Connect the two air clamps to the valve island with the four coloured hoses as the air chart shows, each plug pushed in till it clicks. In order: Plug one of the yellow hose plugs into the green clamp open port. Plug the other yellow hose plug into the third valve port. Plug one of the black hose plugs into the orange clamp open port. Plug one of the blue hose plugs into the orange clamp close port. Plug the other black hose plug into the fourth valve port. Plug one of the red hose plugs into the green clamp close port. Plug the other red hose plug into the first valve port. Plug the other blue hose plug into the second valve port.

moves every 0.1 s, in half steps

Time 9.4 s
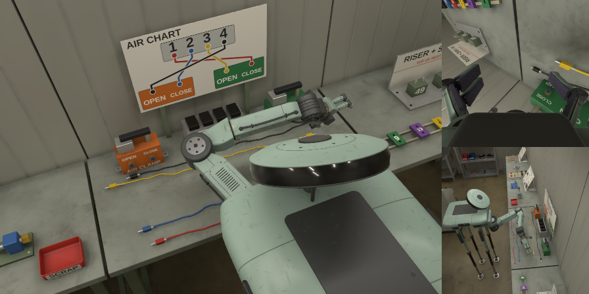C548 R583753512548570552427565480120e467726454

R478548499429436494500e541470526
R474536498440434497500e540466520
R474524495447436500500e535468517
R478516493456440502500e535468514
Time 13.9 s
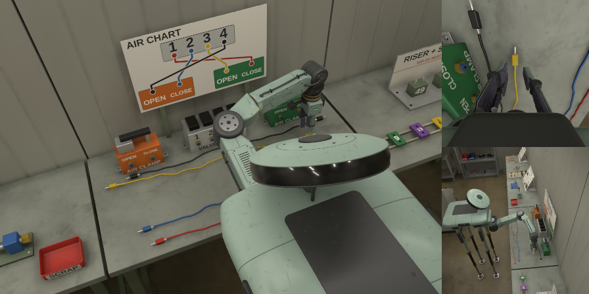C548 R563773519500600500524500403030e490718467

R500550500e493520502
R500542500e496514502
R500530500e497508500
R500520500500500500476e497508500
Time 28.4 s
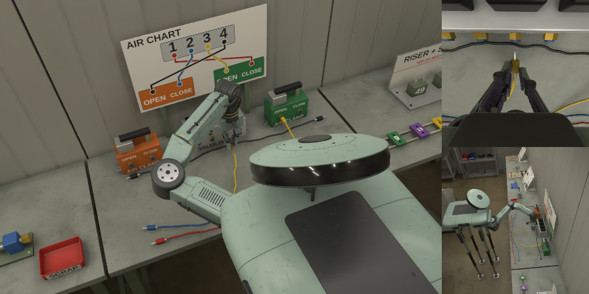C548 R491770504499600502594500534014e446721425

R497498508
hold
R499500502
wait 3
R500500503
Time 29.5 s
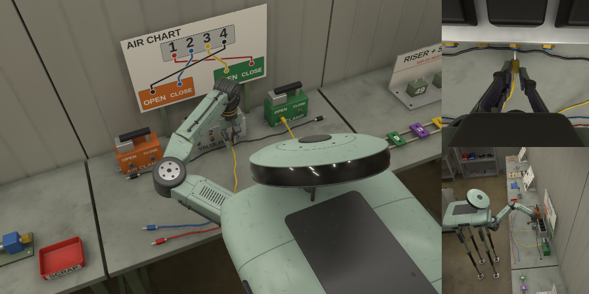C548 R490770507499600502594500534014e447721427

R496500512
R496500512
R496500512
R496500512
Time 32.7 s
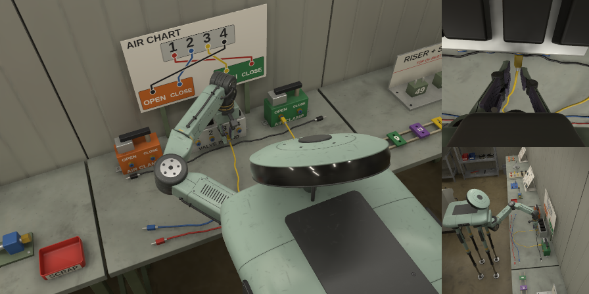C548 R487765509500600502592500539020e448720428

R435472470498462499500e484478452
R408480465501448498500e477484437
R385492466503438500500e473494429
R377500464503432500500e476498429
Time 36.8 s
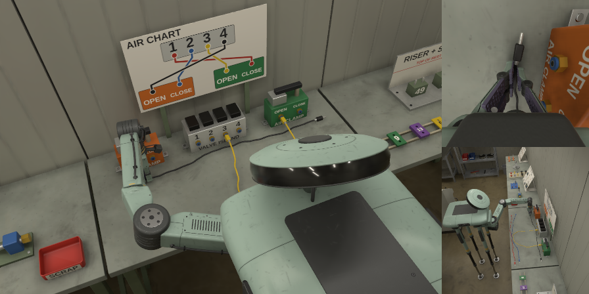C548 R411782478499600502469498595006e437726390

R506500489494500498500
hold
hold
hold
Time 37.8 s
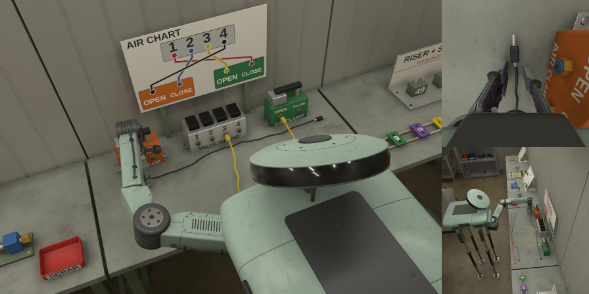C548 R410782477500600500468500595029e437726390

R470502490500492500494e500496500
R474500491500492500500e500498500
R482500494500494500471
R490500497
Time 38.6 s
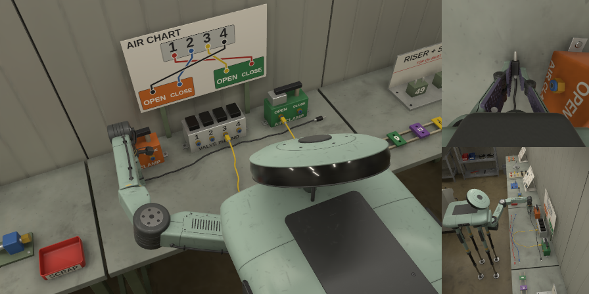C548 R405782475500600500462500593014e437725390

hold
hold
R502490497500502500500
R502474494500504500500
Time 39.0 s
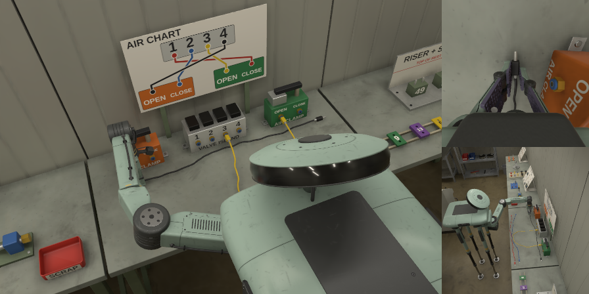C548 R405781474500600500463500593014e437725390

R503452490500508500500
R505434484500514500500
R506432482500526500500e508466486
R505442481500538500500e508470486
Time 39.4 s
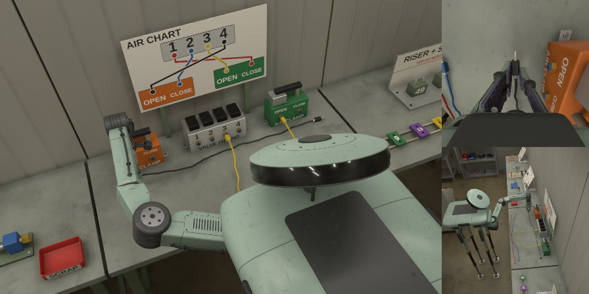C548 R406767471500600501477499597014e438720388

R505462484500552500500e504486488
R505482484500562500500e500500487
R504496485500570500500e497508488
R502502487500574500500e497510488
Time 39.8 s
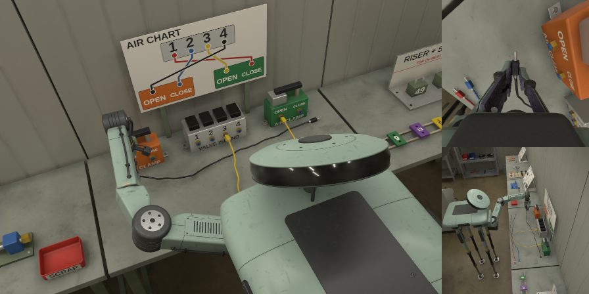C548 R407764468500600501524499597014e439719384

R502504487500576500500e497512488
R502504487502576501500e498512483
R501502486502576501500e499512482
R501504488500576503500e498512486
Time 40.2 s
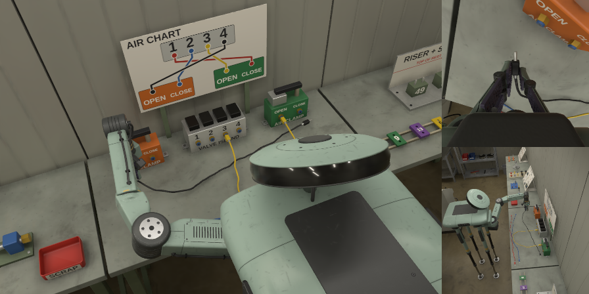C548 R407765465499600502572499569014e438721381

R501510496500570503500e496514495
R496516505500558500500e497516500
R491524521500542500500
R486526535500528503500
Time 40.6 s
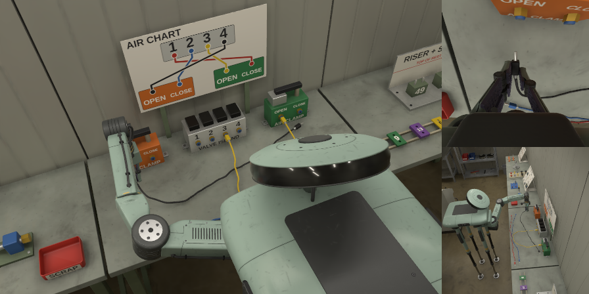C548 R406769467500600503593499538014e437724382

R487524540500514503500
R488516536
R492508527500500500500
R495504516
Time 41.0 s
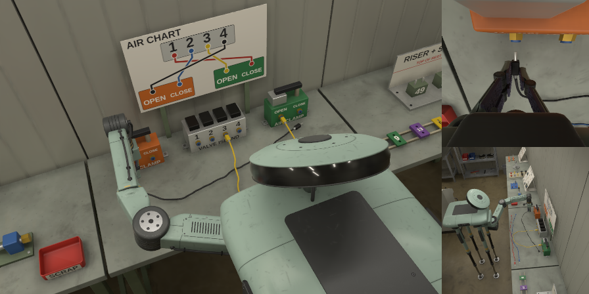C548 R404772474499600502594500534014e437727390

hold
R499500502
R499500502
hold
hold
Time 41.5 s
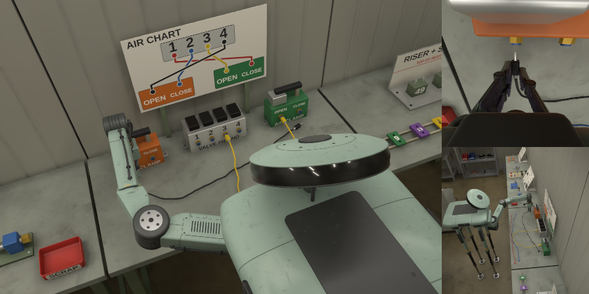C548 R404772475499600503594500534014e437727391

hold
R500498503
R500498507
R497498510
R496500512
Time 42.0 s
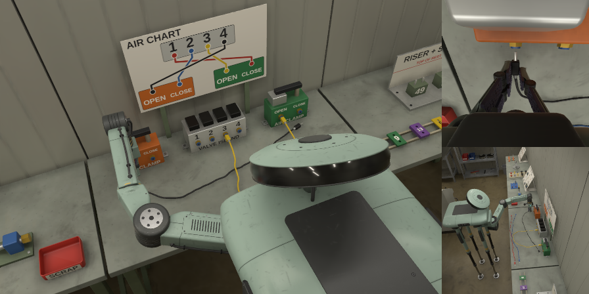C548 R403771476499600502594500534014e437727392

R496500512
R497500510
R497500510
R497500510
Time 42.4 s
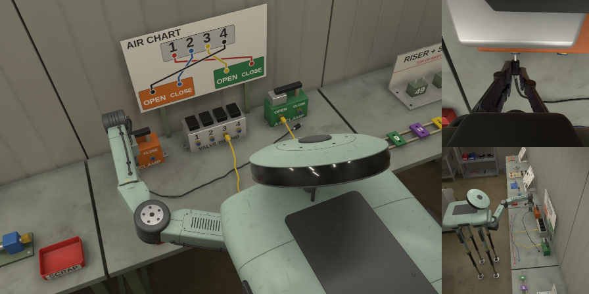C548 R403771478499600502594500534014e437727395

R496500512
R496500515e502492514
R495500516
R495500516
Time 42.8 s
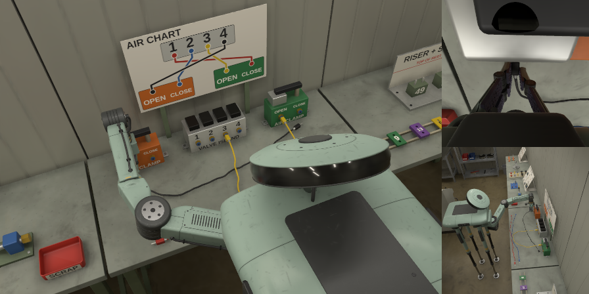C548 R402771480500600501594500534014e437726397

R494500518
R494500521
R494500521
hold
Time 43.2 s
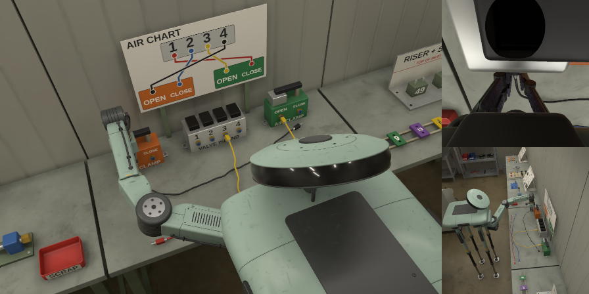C548 R402771481500600500594500534014e438726400

hold
R498500509
R500500503
R500500500
R501500498
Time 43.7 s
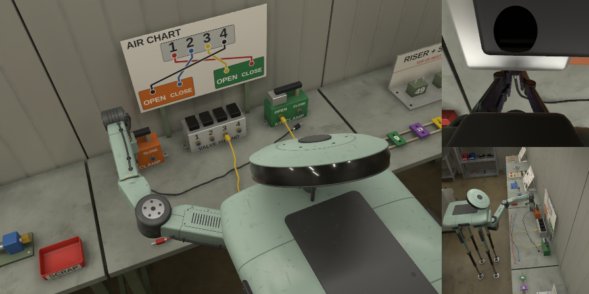C548 R402771481499600502594500534014e437726398

R501500498
R501500498502502501500
hold
hold
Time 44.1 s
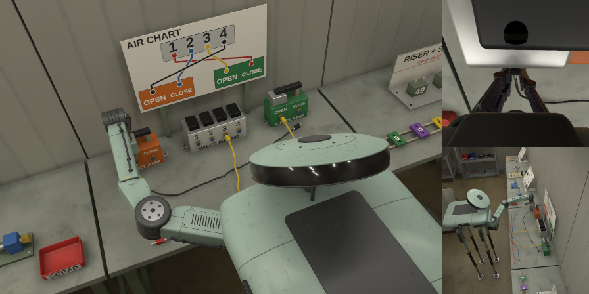C548 R402772481498600503594500534014e437726397

R501498498501500498516
hold
hold
R501500498
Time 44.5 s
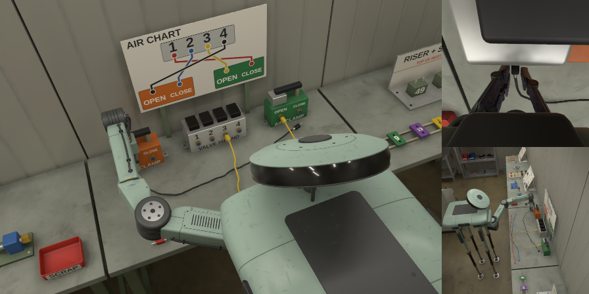C548 R402771481499600503594500534025e437727397

hold
hold
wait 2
R500490497497500500500
R503480492
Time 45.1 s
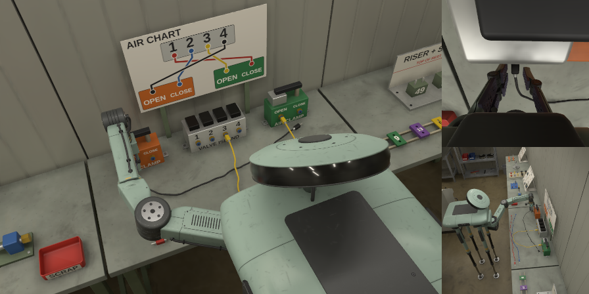C548 R402771480499600503594500534030e437726397

R507466480497492500500
R512462464497482498500
R520464445497468498500e502474451
R529476429498456499500e503476427
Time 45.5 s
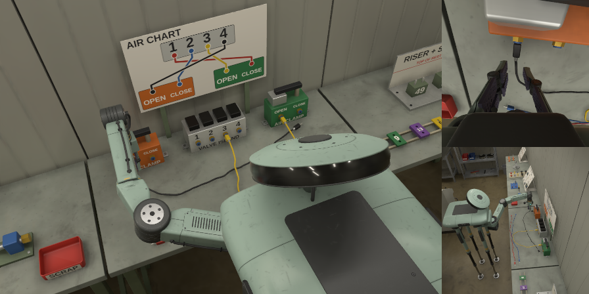C548 R405764473500600501589500546030e438722391

R535488414498442499500e506484406
R538498403500434497500e510492397
R539504399500430497500e517492395
R539506402498430499500e525492398
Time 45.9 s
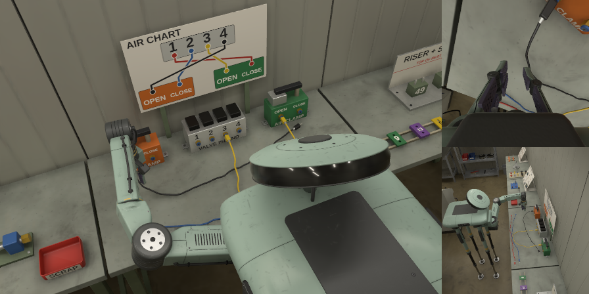C548 R412762454499600500560500580030e440719369

R538508403498430499500e531492400
R539512406500434497500e534496405
R534516415500440497500e536496417
R526518432500452497500e532498434
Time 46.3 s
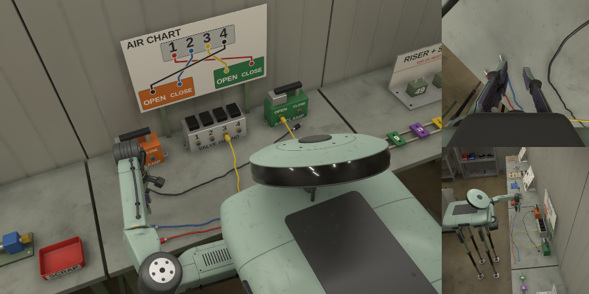C548 R420765434499600500516500599030e448718349

R518514453500466497500
R512510471498480499500
R505506486498490499500
hold
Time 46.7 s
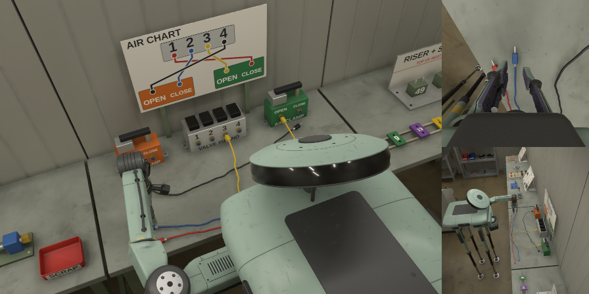C548 R423767427500600500498500600030e451718342

R500500500
hold
R500502500
R500510500
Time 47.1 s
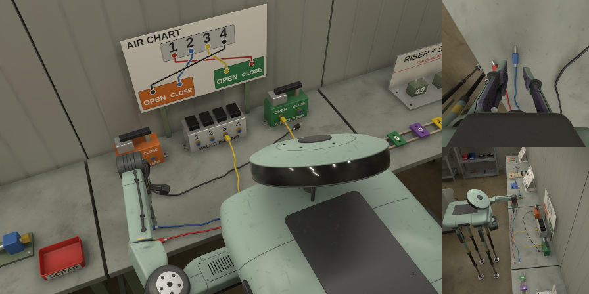C548 R423767427500600500498500600030e451718342

R500522500
R503538500
R503550500500498500494
R500552500
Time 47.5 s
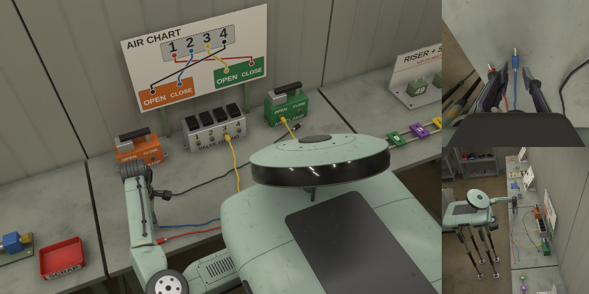C548 R424776427500600500497500600026e451722342

R500544500e498516496
R500530500
R500518500502500501476
R500508500
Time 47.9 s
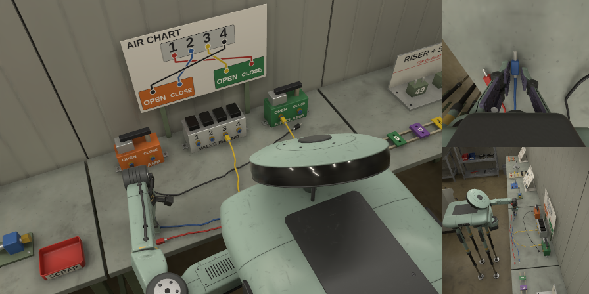C548 R424782427500600500497500600017e450725341

R500502500500500500500
hold
R500500500
hold
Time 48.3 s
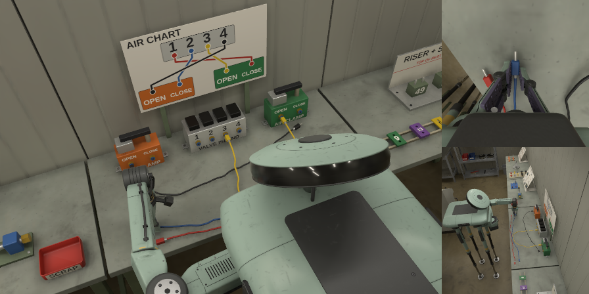C548 R424782427500600500497500600014e450725341

hold
hold
R500488500
R500474500500502500500
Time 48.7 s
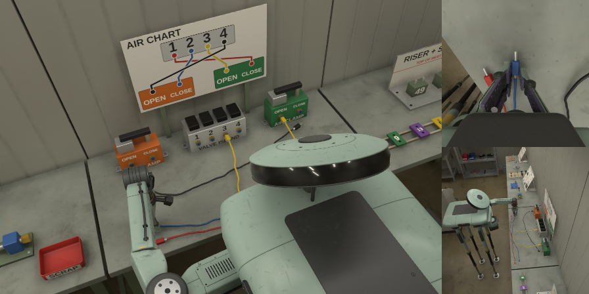C548 R424780427500600500497500600014e450725341

R499454502500508500500
R501436506500512500500
R501434518500522500500e497468520
R503444535500534500500e489472534
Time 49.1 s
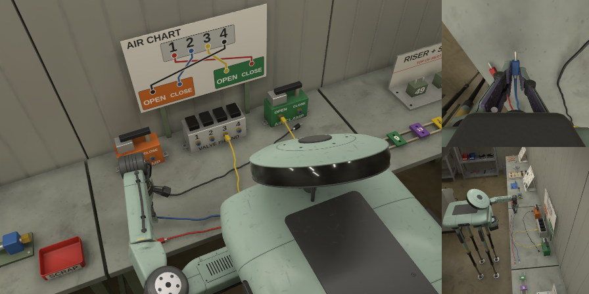C548 R424768430500600500510500600014e450720343

R504462558500550500500e476488552
R506480575502562501500e469502564
R507496583502568501500e466510575
R508502589502570501500e468516576
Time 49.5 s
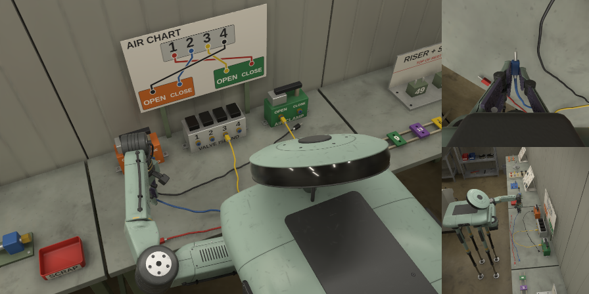C548 R425764446500600501553499585014e444719356

R508504592503572502500e471514581
R507506590503572502500e478510579
R502512587503564502500
R499518584502554504500
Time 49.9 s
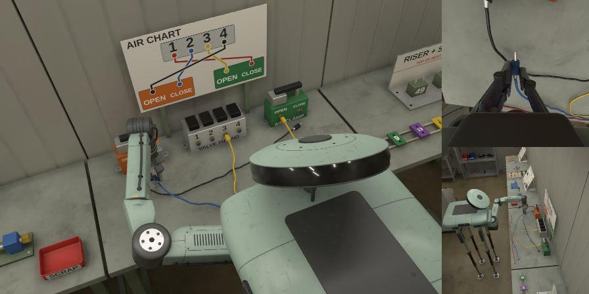C548 R426766465500600502587499549014e439722374

R494524578502538504500
R491526568502524501500
R488524552502510501500e498508546
R488516539
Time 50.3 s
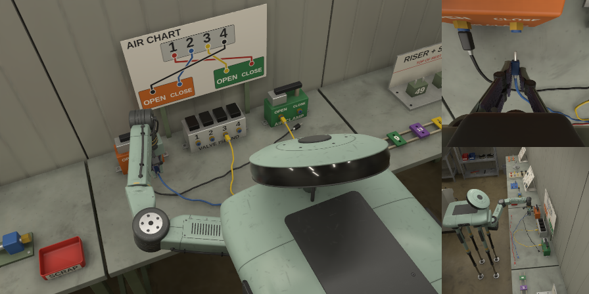C548 R424771478499600502594500535014e437726388

R491508526502500501500
R494502515
hold
R498498503
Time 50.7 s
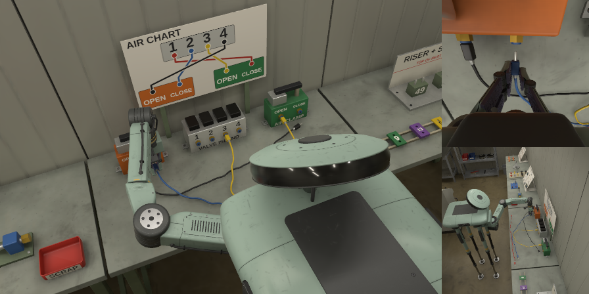C548 R423772481499600503594500535014e437726391

hold
hold
R500500500
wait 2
R500500503
R500500507500502500500
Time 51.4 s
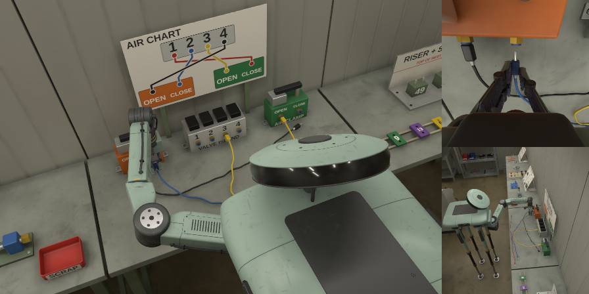C548 R422771482499600503594500535014e437726392

R497500510
R497500510
R497500510
R496500512
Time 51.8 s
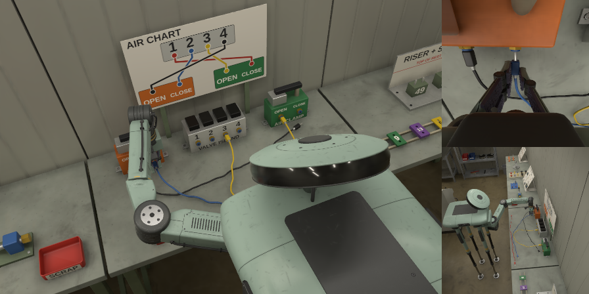C548 R422771484499600503594500534014e437726394

R496500512
R496500512
R496500512
R496500515
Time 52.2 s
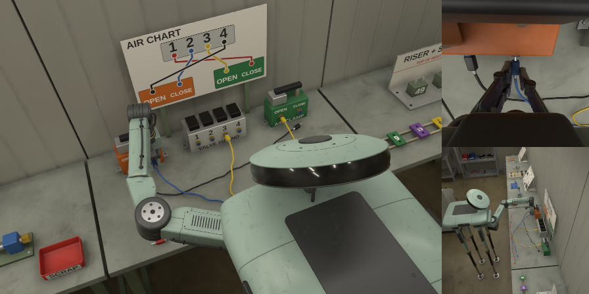C548 R421771486499600503594500534014e437726397

R496500515
R496500515
R494502518
R494502521
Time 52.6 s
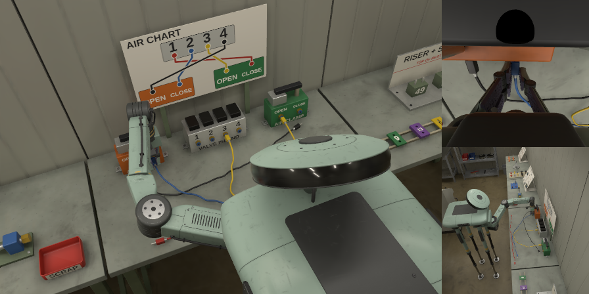C548 R420771488500600502594500534014e438727399

hold
R496502512503500502500
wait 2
R498502509
R500502503e499494492
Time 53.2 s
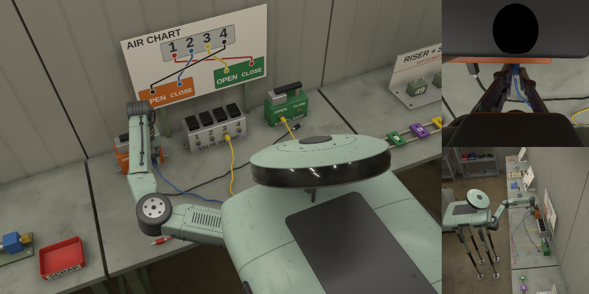C548 R420771488499600501594500534014e438726400

R500502500
R502502497
hold
hold
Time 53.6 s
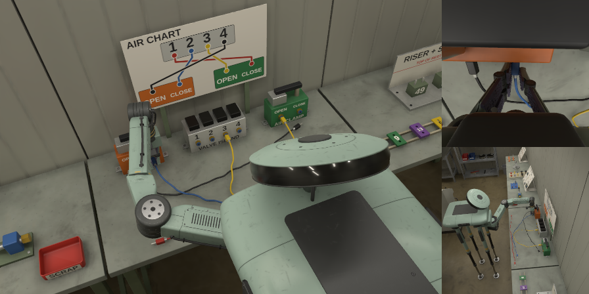C548 R420771487498600503594501534014e437726398

hold
R501500498498500499516
hold
hold
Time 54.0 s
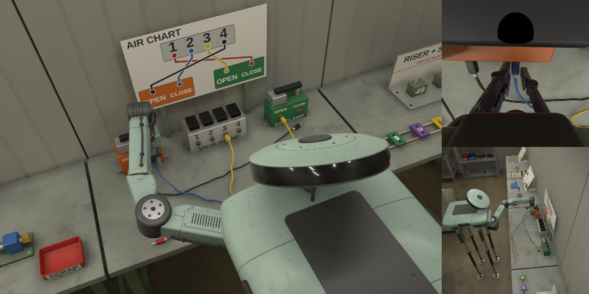C548 R421772487499600502594500534023e437726398

hold
hold
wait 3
R502490497
R505478494498502499500
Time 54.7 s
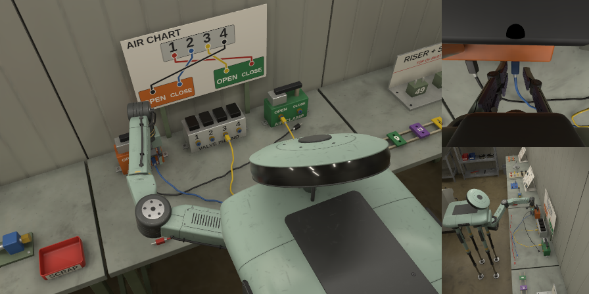C548 R421771487499600502594500534030e438725398

R519466495498506499500
R540460497496510499500
R570466508497518500500e507476508
R597474518498526499500e507482518
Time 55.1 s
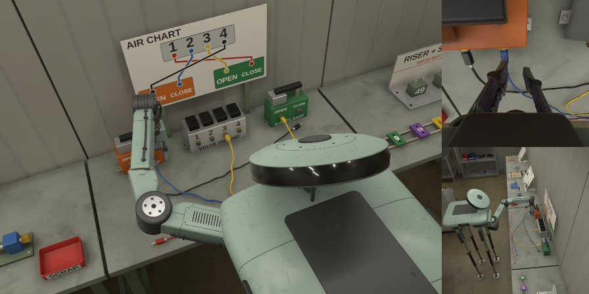C548 R429763487499600501596500527030e438721399

R618488527498532499500e507490530
R630498534498538499500e509494542
R636502536498538499500e511496551
R638502537498538499500e515498559
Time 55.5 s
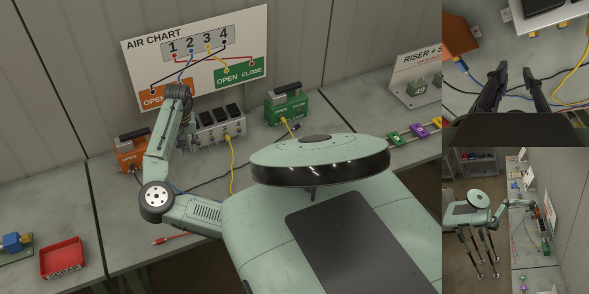C548 R455762494499600500600501501030e440720407

R639502538501540498500e521498569
R637502538501540498500e526498572
R638502537501540498500e532496580
R636502536498538499500e540496586
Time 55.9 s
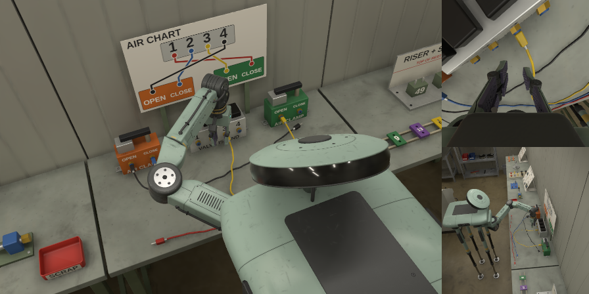C548 R485762502499600500596501472030e446719423

R633502536498538499500e546498585
R633504536501538498500e553500586
R627508534501536498500e557502581
R624512532501534498500e562504580
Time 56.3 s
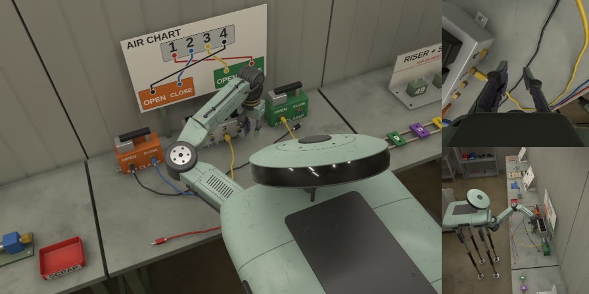C548 R513763510500600500585500447030e457718441

R602516527501528498500e556506565
R581516522501524498500e547508551
R555514517501516498500
R533512510500510500500
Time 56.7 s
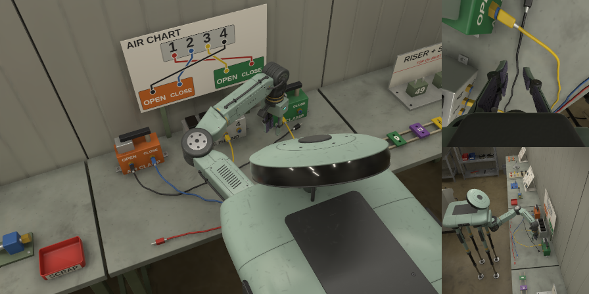C548 R532766515500600500574500433030e467720453

R515506504
hold
hold
hold
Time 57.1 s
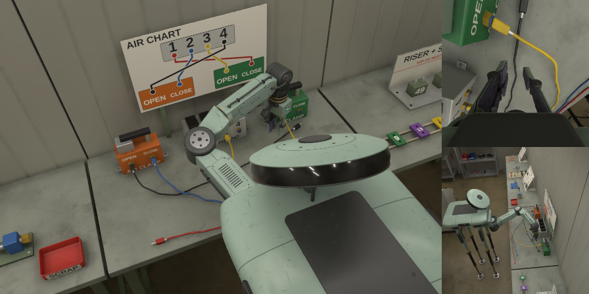C548 R533767515500600500573500431030e469720454

hold
hold
R499510502
R499524502501502498500
R499540502
